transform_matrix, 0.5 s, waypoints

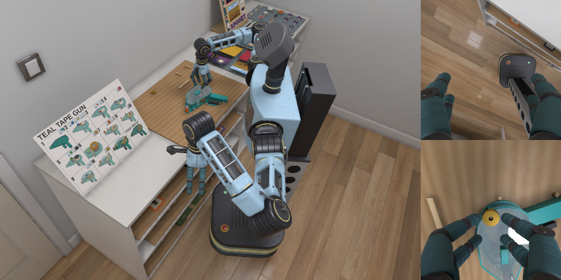R 332 -405 71, 0 0 -100, -83 56 0, 29, tips 18 -23 131, 19 23 131, -19 22 131, -19 -22 131. L 302 329 274, 0 0 -100, 0 -100 0, 112, tips 19 66 131, 19 -66 131, -19 -66 131, -19 66 131. Base. Camera 278 882 1064, -1 -66 -75, -100 -5 6
right matrix: -0.555 -0.832 -0.004 0.332 -0.832 0.555 0.002 -0.405 0.001 0.005 -1.000 0.071; gripper: 0.029; thumb: 0.018 -0.023 0.131; index: 0.019 0.023 0.131; middle: -0.019 0.022 0.131; ring: -0.019 -0.022 0.131
left matrix: 1.000 0.001 -0.002 0.302 0.001 -1.000 0.000 0.329 -0.002 0.000 -1.000 0.274; gripper: 0.112; thumb: 0.019 0.066 0.131; index: 0.019 -0.066 0.131; middle: -0.019 -0.066 0.131; ring: -0.019 0.066 0.131
base: 0.000 0.000 0.000

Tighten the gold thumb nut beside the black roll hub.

right matrix: 0.606 -0.795 -0.007 0.310 -0.795 -0.606 0.005 -0.406 -0.009 0.003 -1.000 0.071; middle: -0.019 0.021 0.131
left matrix: 1.000 0.000 -0.002 0.302 0.000 -1.000 0.001 0.329 -0.002 -0.001 -1.000 0.274
base: 0.000 0.001 0.000
